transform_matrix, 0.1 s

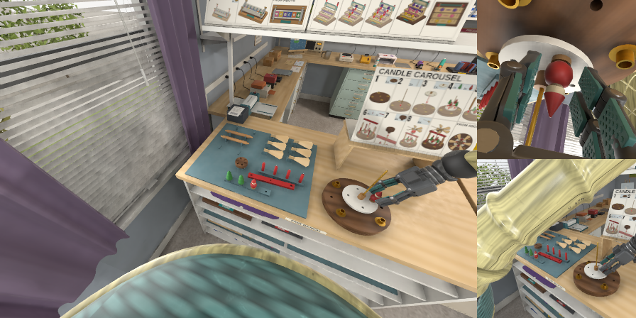R 645 -336 102, -25 59 -77, -92 -38 0, 44. Camera 125 30 659, 64 26 -72, 38 -93 0
matrix: 0.290 -0.925 -0.247 0.645 -0.710 -0.381 0.592 -0.336 -0.642 0.004 -0.767 0.102; gripper: 0.044

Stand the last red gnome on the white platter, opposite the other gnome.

matrix: 0.290 -0.924 -0.247 0.652 -0.710 -0.381 0.592 -0.350 -0.641 0.004 -0.767 0.126
